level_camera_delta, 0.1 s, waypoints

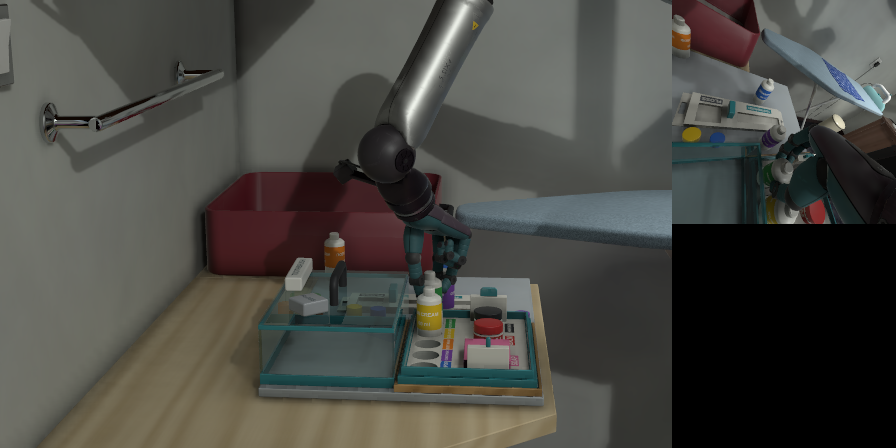R 128 452 1544, 0 100 0, 68 0 73, 26, tips 15 24 124, 24 65 125, 6 65 125, -10 42 56, -22 42 51. Base. Camera 541, 0 23 97, 100 2 0

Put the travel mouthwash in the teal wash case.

R501510500500500500485t502517496i499490497m500494497r500500500l500500500 B500501500
